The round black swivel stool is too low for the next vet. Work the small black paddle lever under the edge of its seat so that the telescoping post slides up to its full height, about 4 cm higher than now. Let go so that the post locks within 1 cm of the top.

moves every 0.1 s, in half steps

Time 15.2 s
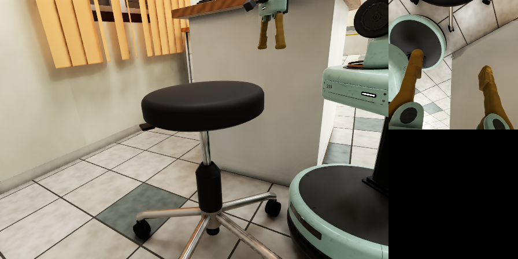C520 R559508437500600500482500598100e592442399

hold
R500502500
R500508500e500508500
R500516500e500518500
R500524500e500526500
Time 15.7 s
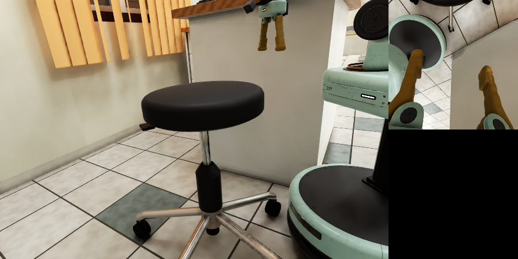C520 R559509437500600500481500598100e592444399

R500532500e500534500
R500540500e500540500
R500548500e500542500
R500554500e499542502
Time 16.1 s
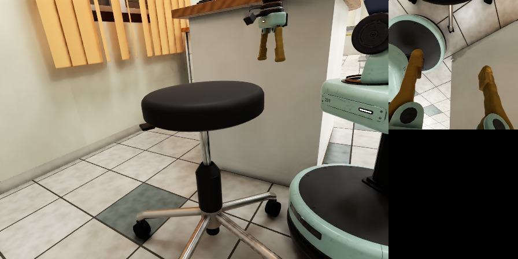C520 R559518437500600500481500598100e592452399

R500548500e500542500
R500544500e500542500
R500542500e500542500
R500542500e500542500
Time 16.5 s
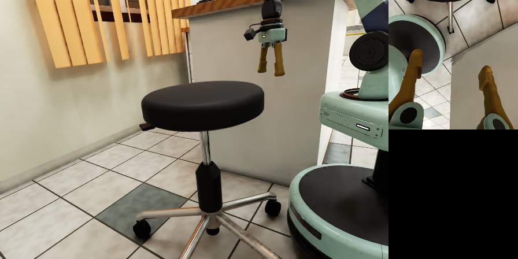C520 R559528437500600500481500598100e592461399

R500538500e500542500
R500540500e500542500
R500540500e500542500
R500542500e500542500
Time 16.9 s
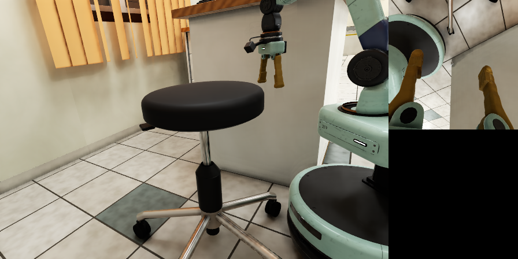C520 R559537437500600500481500598100e592470399

R500542500e500542500
R500544500e500542500
R500542500e500542500
R500540500e500542500
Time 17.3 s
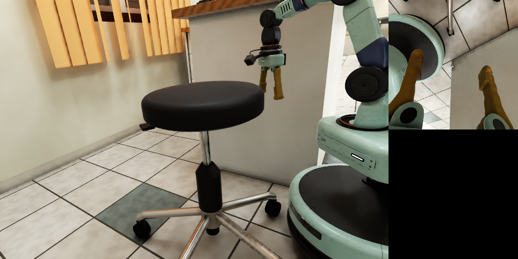C520 R559546437500600500481500598100e592479399

R500542500e500542500
R500542500e500542500
R500540500e500542500
R500540500e500542500
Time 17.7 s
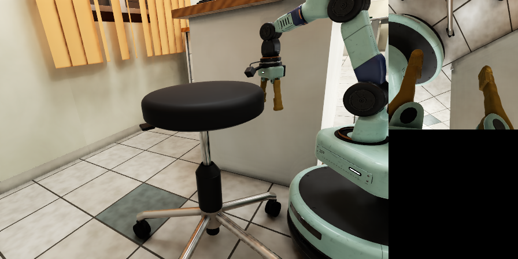C520 R559555437500600500481500598100e592488399

R500542500e500542500
R500540500e500542500
R500540500e500542500
R500542500e500542500
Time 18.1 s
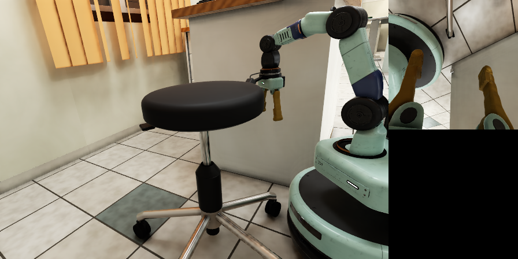C520 R559564437500600500481500598100e592496399

R500542500e500542500
R500542500e500542500
R500542500e500542500
R500542500e500542500
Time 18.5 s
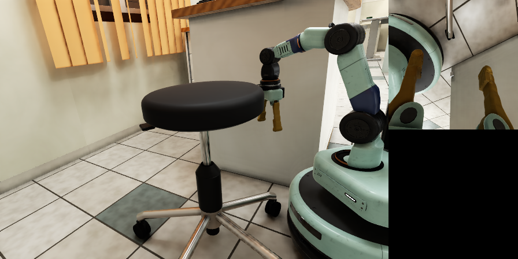C520 R559573437500600500481500598100e592505399

R500542500e500542500
R500540500e500542500
R500534500e501542498
R500526500e501538498
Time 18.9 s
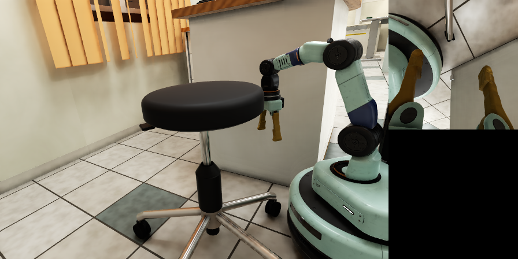C520 R559581437500600500481500598100e592514399

R500518500e501526498
R500510500e500512500
hold
hold
R500502500
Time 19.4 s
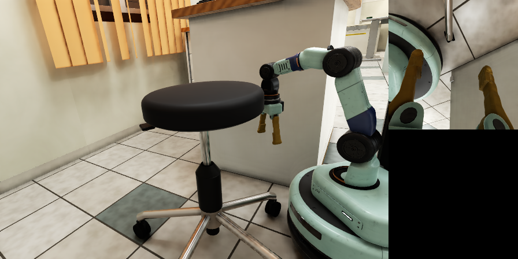C520 R559583437500600500481500598100e592518399

hold
hold
R491504498503502505500
R482506496509506512500
R474508495512508520500
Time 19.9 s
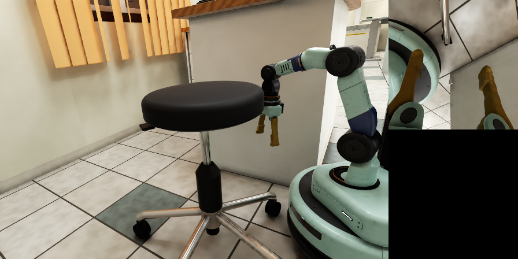C520 R556584436494600505484495599100e593517397

R468508495516508522500
R465510493517510526500
R464510495519510528500
R464510495518512529500
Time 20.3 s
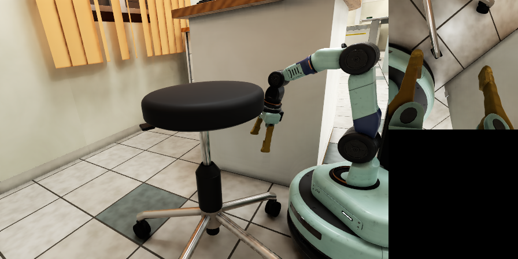C520 R549586435476595519494479598100e598516391

R464510495518512529500
R464508495517510531500
R461506495517508531500
R457506497515508532500
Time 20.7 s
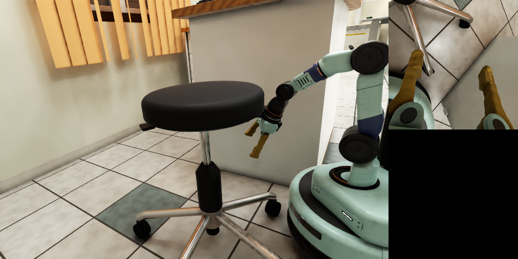C520 R540588434458585532507467594100e601516388

R452502496511506534500
R450500496509504535500
R447496499507502533500
R447494499503500532500
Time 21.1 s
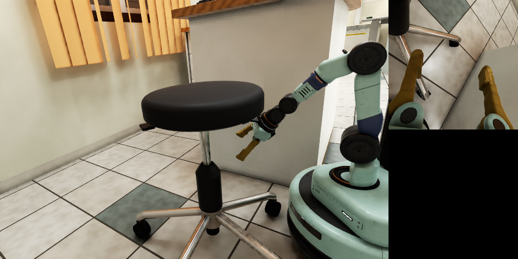C520 R530588434440570539519465592100e600516389

R451494497499496530500
R460496496497494523500
R473498499496494518500
R486498502
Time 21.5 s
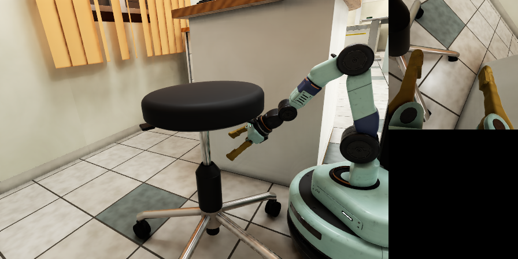C520 R523587434429561535520470593100e595516392

hold
hold
hold
R491492508499500507500
R479484517499498517500
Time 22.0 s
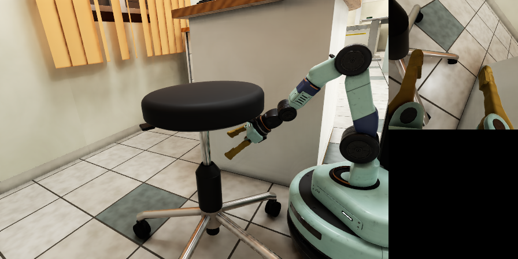C520 R521586435426558535521471593100e595516392

R468480521500494523500
R461476520498488526500
R455474516495484529500
R454474510494480531500
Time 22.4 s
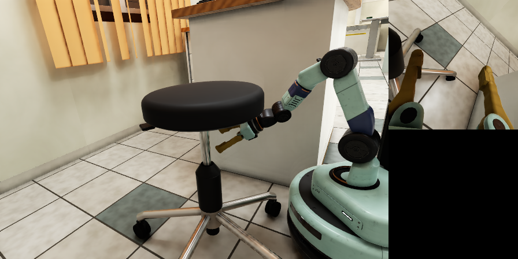C520 R512581438414543526517477596100e590518398

R455476506492478529500
R456478501489478530500
R457482500489476530500
R457484500491476528500
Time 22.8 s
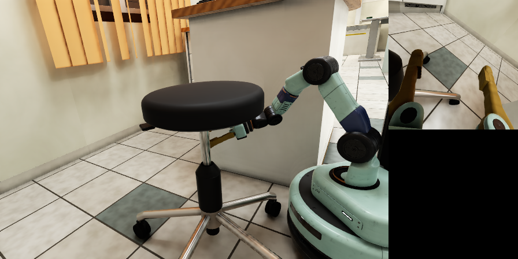C520 R503577438403525507504487599100e584523407

R457484500489476527500
R458486498488478529500
R458486495488478529500
R457486494489478530500
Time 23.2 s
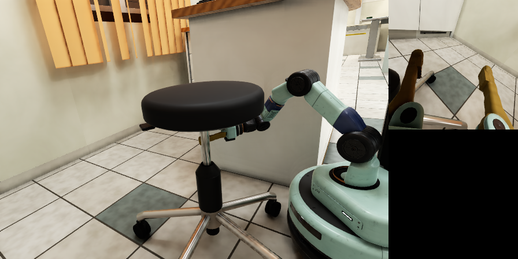C520 R494574438401505489489495599100e576533417

R455486490489480530500
R454486484489480530500
R454482474491480531500
R453478466491480531500
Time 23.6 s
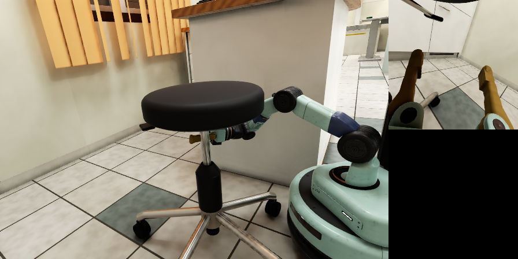C520 R484570433405483474474498597100e568545421

R455474460490482525500
R460472456490486523500
R468472460492488517500
R475478468494492511500
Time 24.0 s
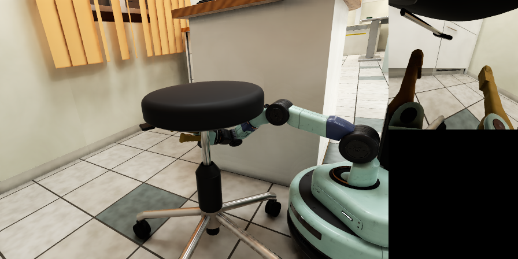C520 R476565425412468465463500593100e562555419

R486486482497496508500
hold
R500498500
hold
R497498498500500500460
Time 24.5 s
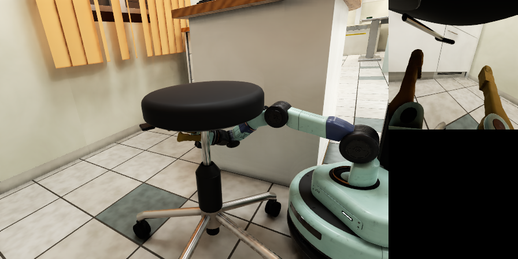C520 R475564423413465465462500593100e560556418

R486496489500500500460
R472494478500500500460
R457494467
R448492462501500498460
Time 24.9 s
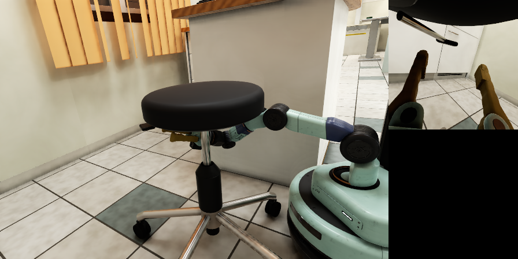C520 R470562419413465464462500593073e558558416

R448490462501500498460
R453492463500502500460
R461494469498502499460
R470492479498502499462
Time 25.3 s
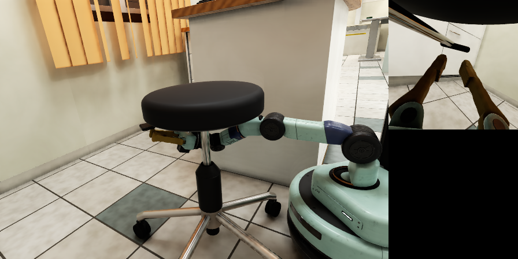C520 R460561411413466464462500593018e554563411

R481488488
R488486493500500500500
R492482497
R498480499
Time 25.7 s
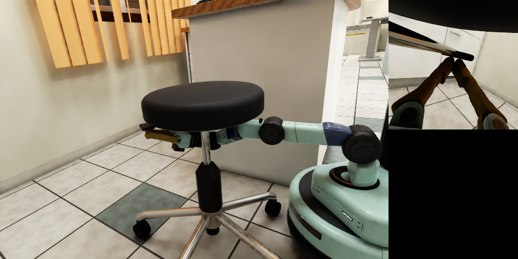C520 R457557409413466465462500593000e553565409

R500476500
R500470500
R502468501
R502466501
